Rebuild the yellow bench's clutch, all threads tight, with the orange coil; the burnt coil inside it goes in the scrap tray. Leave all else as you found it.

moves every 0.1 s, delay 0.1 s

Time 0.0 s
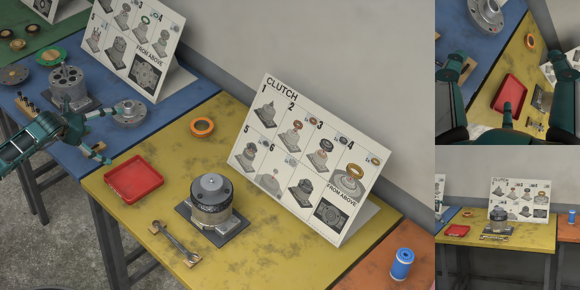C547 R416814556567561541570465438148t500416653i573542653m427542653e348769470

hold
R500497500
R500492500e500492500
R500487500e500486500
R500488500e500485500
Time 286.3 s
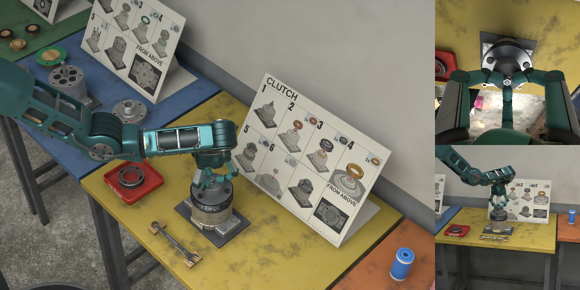C547 R493804501501600499546499411018t500483636i515509636m485509636e434741480

R500499501500466501500
R499499501
hold
hold
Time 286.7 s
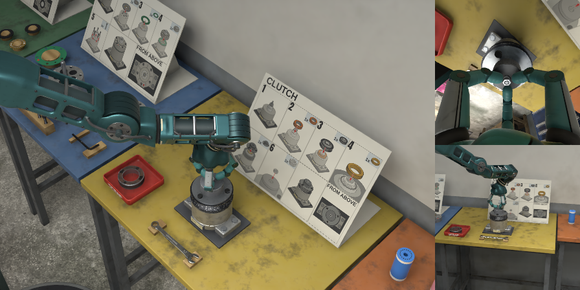C547 R493803501500600500577500436019t500482637i515509637m485509636e443729483

hold
hold
R500500500501501500500t500505500i496497500m504498501
R500500500501503500500
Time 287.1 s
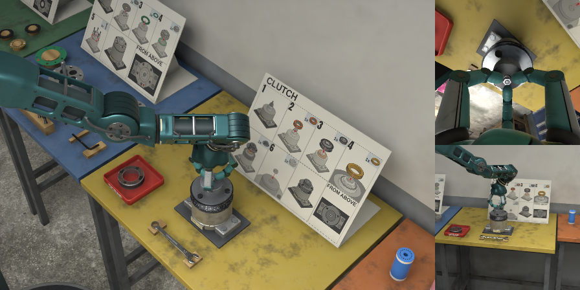C547 R493803501500600500577500436019t500482637i515509637m485509636e443729483

R500500499500504500500t500505500i495497500m504498500
R500500500500507500500t500500499i495497500m505497500
R500501500500525500500t500499499i499500499m505497499
R500501499500544500500t500502498i497499498m502499498
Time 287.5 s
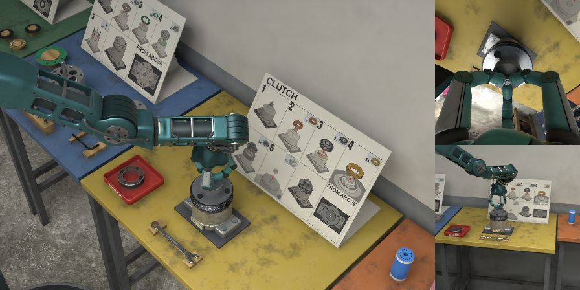C547 R493803501500600500570500428010t500486637i511506638m488507637e442731482

R500501499500554500500t500506497i494497495m506497495
R500501500500556500500t500509495i490494492m508495492
R500501500501557500500t500509495i490494492m509494492
R500500500501556499500
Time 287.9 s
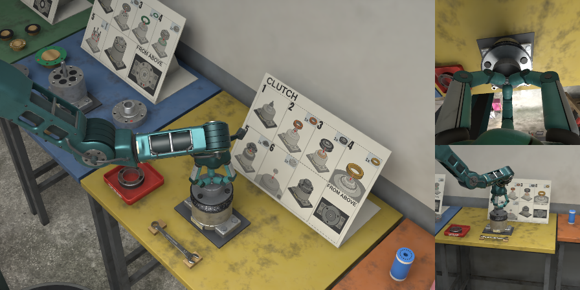C547 R493803501499600500500500400008t500487636i510506636m489506636e430745479

R500500500500556499500
R500500500500556500500
R500500500500556500500m510494492
R500500500500553500500
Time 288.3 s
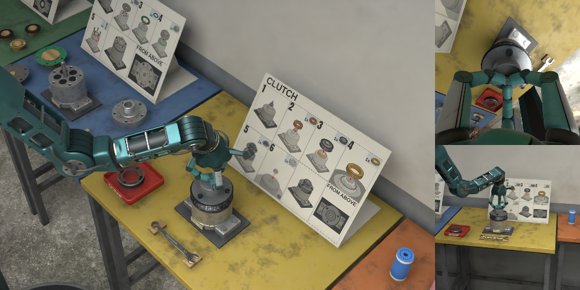C547 R493803501499600500427500432008t500487636i510506636m489506636e417754480

R501500500500534499500
hold
hold
R501500500
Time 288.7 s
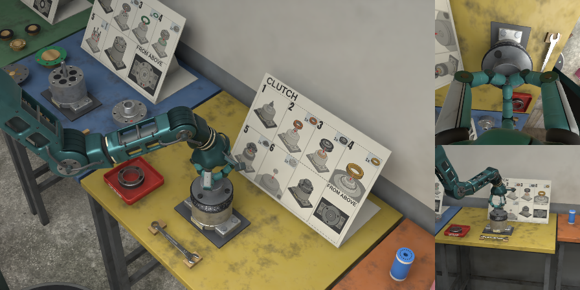C547 R493803501501600500406501466008t500487636i510506636m489506636e412756482

Rt500505497i493496495m508495494
R501500500500498500500t500502499i498498498m503498498
R501500500500497500500t500499500i501500500m499500500
R501501500500496501500t500498500i501501500
R500501500500492501500t500497500i502501500m498501500
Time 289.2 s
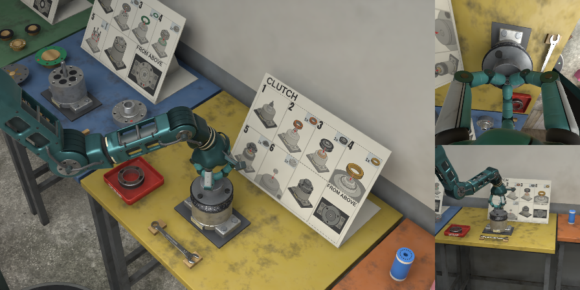C547 R493803501501600500407501464010t500487636i510506636m488507637e412756482

R500501500500475501500t500497500i502501500m498501499
R500501500500456501500t500497500i503502500m497502499
R500500500500446500500m498501500
R500500500501444500500i503502500
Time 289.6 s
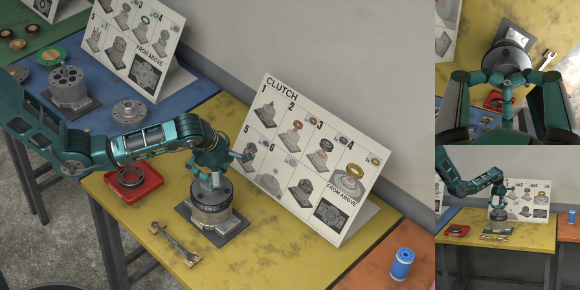C547 R493804501500600499431499427016t500483636i513508636m485508636e415755481

R500500500501444500500
R501500500501443500500
R501500500500443500500
R501499500500444500500
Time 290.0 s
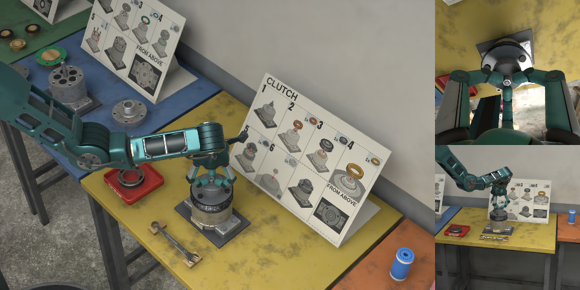C547 R493804501501600500507500400018t500483636i515509636m485509637e426747479

R500499500500446501500
R500499500500449501500
R500499501500466500500
R499500501500486500500
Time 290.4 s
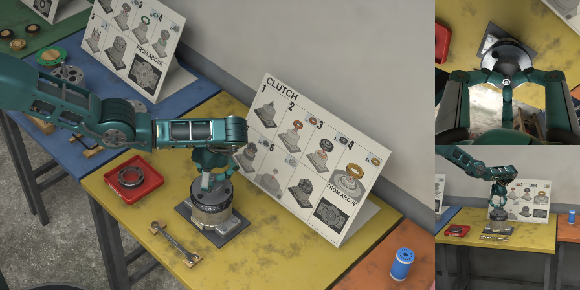C547 R494804501500600500573500432019t500483636i516509636m485509637e441732481

hold
hold
hold
hold
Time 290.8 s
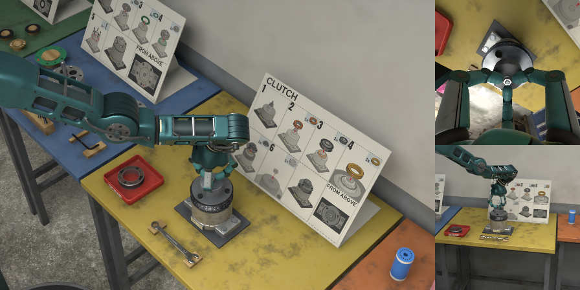C547 R493804501500600500577500436019t500483636i516509636m485509637e443729483

R501500500500502500500t500505500i496498500m504497500
R500500500500503501500
R500500500500503501500t500505500i496498500m505497500
R500499500500507500500t500499500i496498500m505497500
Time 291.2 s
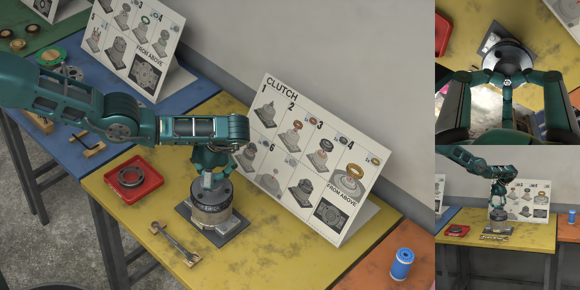C547 R493804501499600500575501434012t500486636i513507636m488507637e443729482

R501500500500525500500t500498500i496498500m501500500
R501501499499544500500t500501500i499500500m502499499
R500501500500554500500t500505497i497498497m505497495
R499500500500556499500t500509495i494496494m509495493
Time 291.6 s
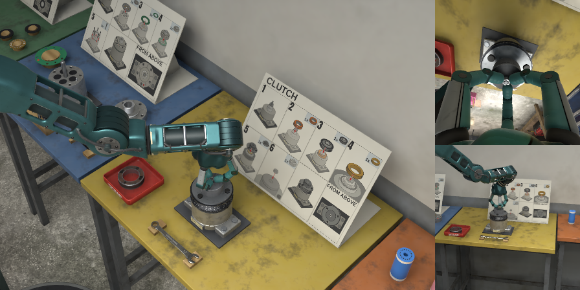C547 R494804501499600499540500408011t500485637i511506637m489507638e437737480

R499500500500557499500t500509494i491495493m511493491
R500500500500556500500
R500500500500556500500
R500500501500556499500
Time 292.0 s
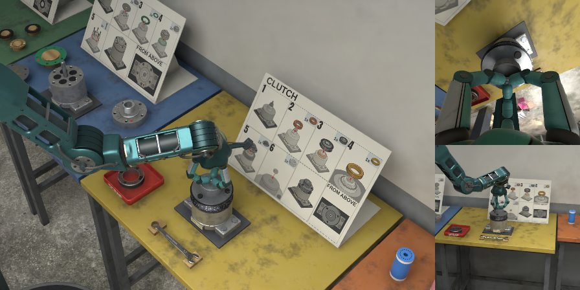C547 R493804501499600500460499409008t500487636i510506635m490506636e423750479

R500500501500556499500
R500500501500552499500
R501500501500533499500
hold
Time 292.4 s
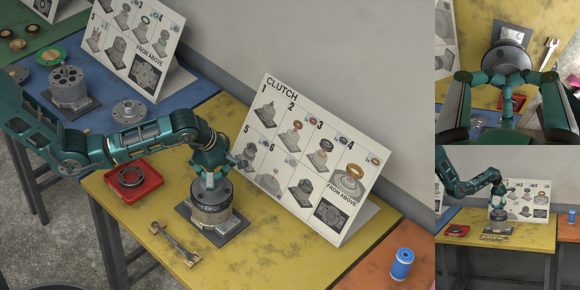C547 R493804501500600500408500462008t500487636i510506636m490506636e413756482

R501500500500502500500
hold
hold
R501500500500498501500t500506496i494496495m507495494
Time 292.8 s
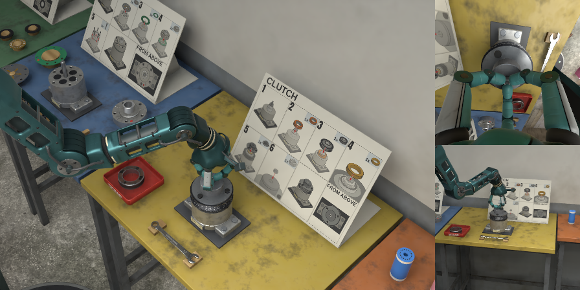C547 R493804501500600500406500467008t500487636i510506636m490506636e412756483

R501500500500496501500t500502499i498498499m503498499
R501500500500496501500t500499500i501500500m499500500
R501500500500493500500t500498500
R500501500500475501500t500498500i502501500m499501499
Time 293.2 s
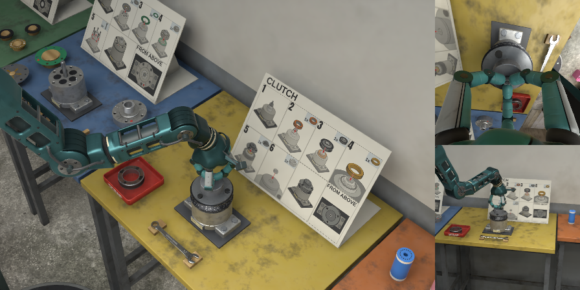C547 R493804501500600500407500463010t500486636i511506636m488507638e413756483

R500501500500455501500t500497500i502501500m499501499
R500500500501446501500t500497500i503502500m497501499
R500500500501444501500
R500500500501443500500t500499500
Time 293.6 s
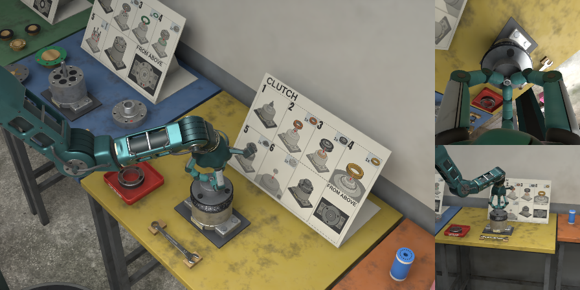C547 R493804501500600499447499415016t500483636i513508636m486508636e417754480

R500500500501443500500m499501500
R500500500501444501500
R501499500500444501500
R500499501500446501500i501500500
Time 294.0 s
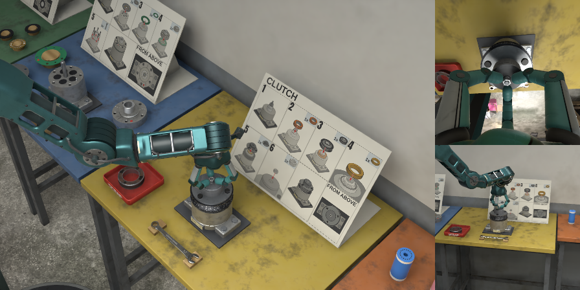C547 R493804501500600500526499403018t500482636i515508636m485509636e430744479

R500499501500449501500
R500499501501465501500
hold
R499500500500498500500
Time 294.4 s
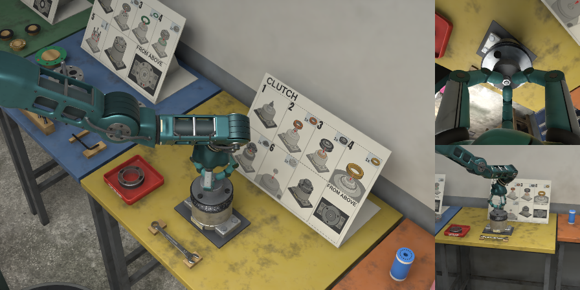C547 R493804501500600500576501435018t500482636i515509636m485509636e443729483

hold
R499500499
hold
hold
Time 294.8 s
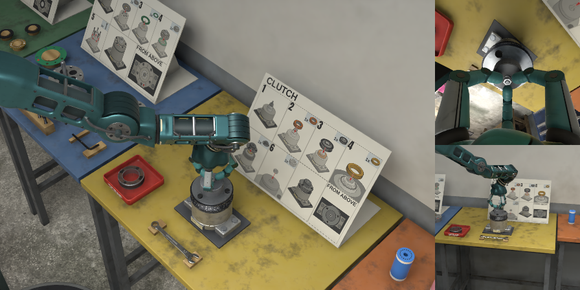C547 R493804501500600500576500435019t500482636i515509636m485509636e443729483

R500500500500501500500t500502500i499499500m501499500
R500500500500503500500t500505500i496498500m504498500
R500500500500504500500
R500500500500507500500t500504500i496498500m504498500
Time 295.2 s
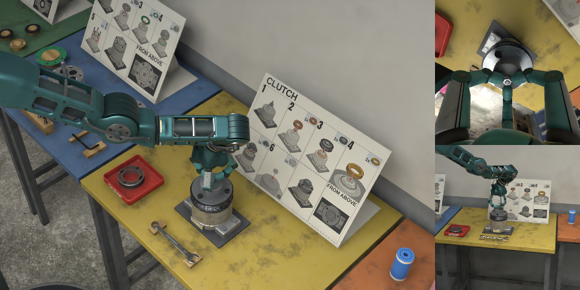C547 R493804501500600500574500433014t500485636i513508636m487508636e443729482

R501500500500524500500t500499500i496498500m504498500
R501501500500544500500t500501499i499499499m502499499
R500500500500554500500t500504497i496497497m505497496
R499500500500556500500t500508495i493496494m509495493
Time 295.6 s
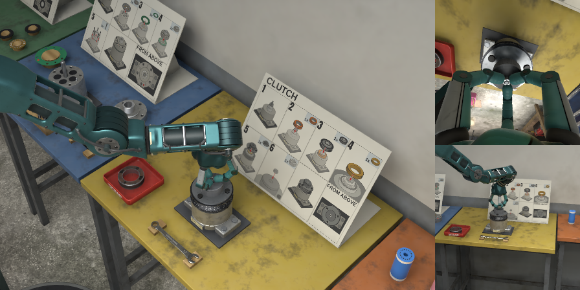C547 R493804501500600500539500408010t500485637i511506636m488507637e437737480

R500500500500556499500t500508495i491495493m510494492
R500500500500556499500
R500500500500556499500
R500501500500555500500
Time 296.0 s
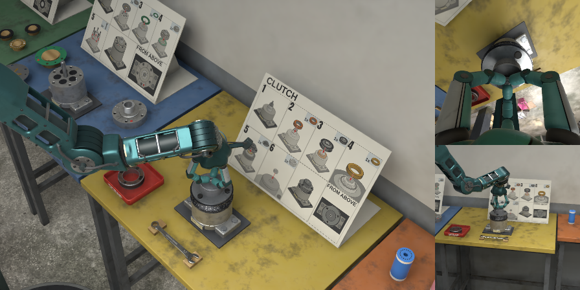C547 R493804501499600500459499409008t500487636i510506636m489506636e422750479

R500501500500555500500
R500500500500552499500
R501500500500534499500
hold
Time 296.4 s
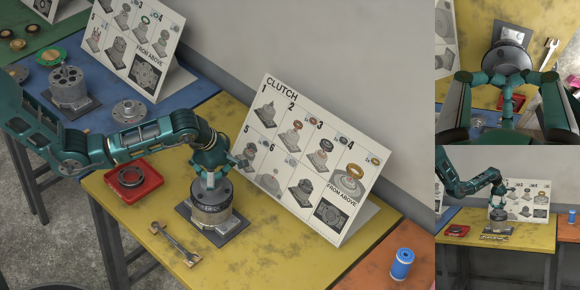C547 R493804501500600500408500461008t500487636i510506636m489506636e413756482

hold
R501500500
Rt500505497i494496495m507495494
R501500500500498500500t500502499i498499498m503498498
R501500500500497500500t500499500i501500500m499500500
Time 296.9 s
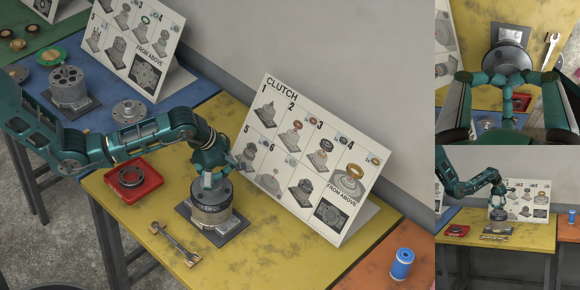C547 R493804501500600500406500466008t500488636i510506636m489506636e413756483

R500500500500496501500t500498500i501501500m499501500
R500501500500492501500t500497500i502501500m498501500
R500501500500475501500t500497500i502501500m498501500
R499501500500456500500t500497500i503502500m497501500
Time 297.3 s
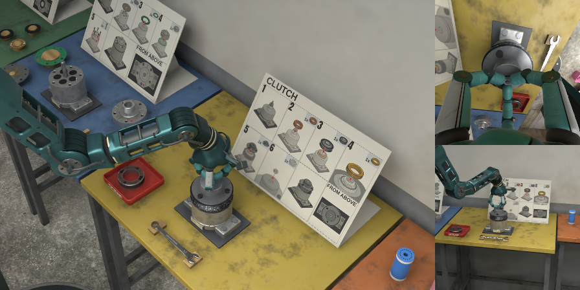C547 R493804501500600500408500460012t500486636i512507636m487507637e413756482

R500500500500446500500
R500500500501444500500
R501499500501444501500i501501501
R501500500501443501500
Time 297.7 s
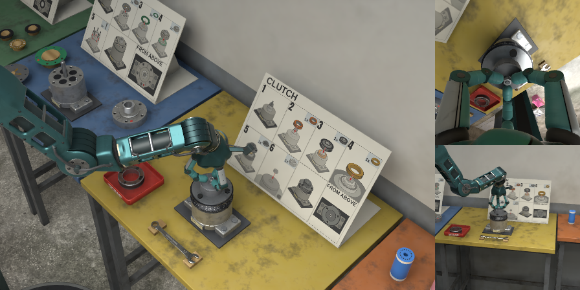C547 R493804501500600499457499410017t500483636i514508636m485509637e420752479

R501500500500444500500t500499501
R501500500500444500500
R500499500500446501500
R500499500500450501500
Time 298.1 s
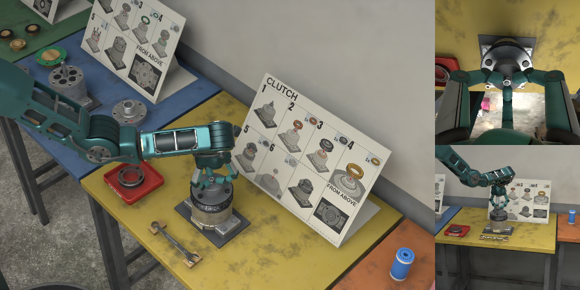C547 R493804501501600499536499407018t500482636i515509636m485509637e434741480

R500499501501466501500
hold
R499500500500497500500
hold
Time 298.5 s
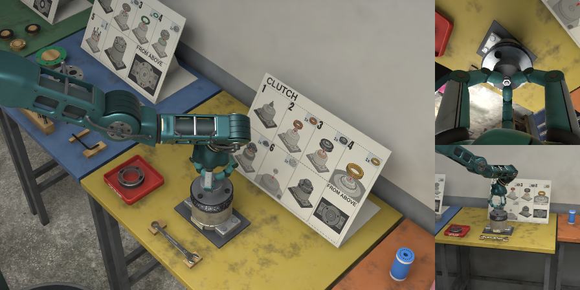C547 R494804501500600500576501436019t500482637i515509636m485509637e444728483

hold
R500500500500502500500t500502500i499499500m502499500
R500500500500503500500t500505500i496498500m504497500
R500500500500504500500t500505500
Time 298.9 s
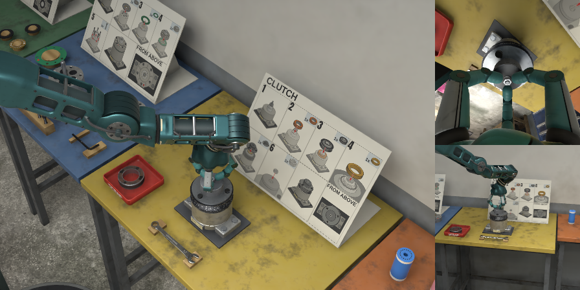C547 R493804501500600500576500435018t500482637i515509636m485509637e443729483

R501500500500507500500t500505500i496498500m505497500
R501500499499525500500t500500499i496497500m502499500
R500500499499544500500t500501499i498499499m502499498
R500501500500554499500t500505496i495497496m506497495
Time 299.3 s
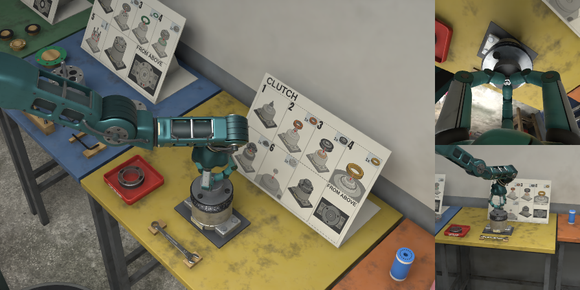C547 R493804501500600499564500423010t500486637i511506637m488507638e441733482

R500501500501556499500t500508494i492495492m509494492
R499500500501557499500t500508494i491495492m510494492
R499500500500557500500
R499499500500556500500t500507496i492495494
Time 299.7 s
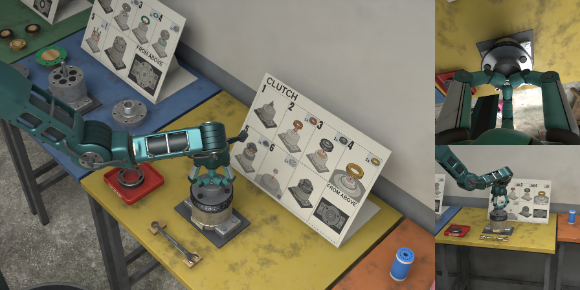C547 R493804501500600499489499401008t500487636i510506636m489506636e426748479

R499499500500556499500
R499499500500556499500
R500499500500552499500
R500499500500533499500
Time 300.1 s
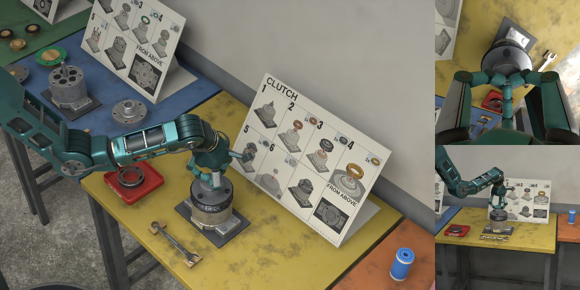C547 R493804501499600499420499440008t500487636i510506636m489506636e414755481

hold
R500499500500502500500t500506496i493496494m508495494
Rt500504497i495496496m506496495
Rm506496495
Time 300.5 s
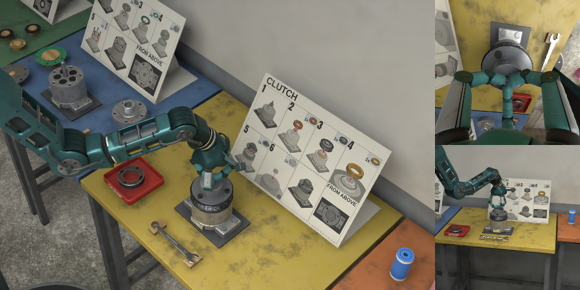C547 R493804501500600500406500466008t500487636i510506636m489506636e412756483

Rm506496495
Rm506495495
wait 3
R500498500500498500500t500502499i497498498m503498498
R500498500500497500500t500500501i499500500m501500500
R500499500500497500500t500499500i501500500m499500500
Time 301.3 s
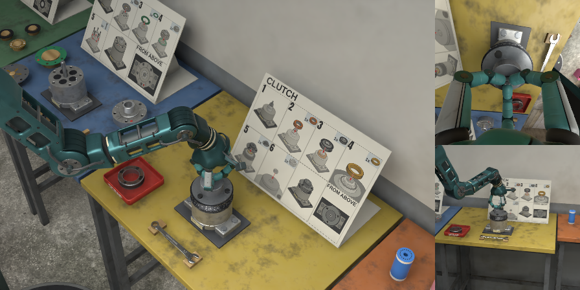C547 R493804501500600499407500464009t500487636i511506636m489506636e412756483

R500500500500493500500t500498500i502501500m499501500
R499500499500475501500t500498499i502501499m498501499
R499500499500456501500t500497499i503502499m498501499
R501500499500446501500i502501500
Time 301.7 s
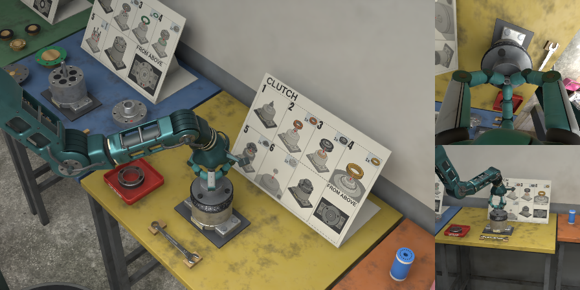C547 R493803501500600499419499442013t500485636i512507636m487507636e413756482

R501501500501444500500t500498500m498501500
R501500500501444500500t500499500i501501500
R500500500501444500500i501501500
R500499500500444501500
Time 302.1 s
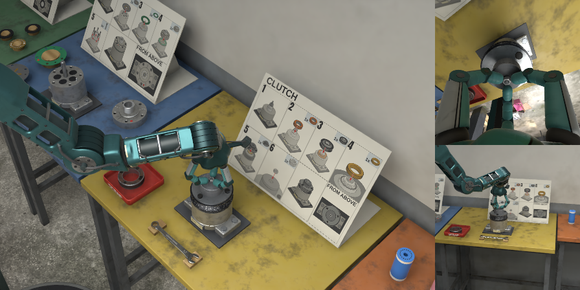C547 R493804501500600499486499401017t500482636i514508636m485509636e423750479

R501500500500444501500t500500501i501501501
R501500500500444500500
R500499500500448500500
R500499501500467501500
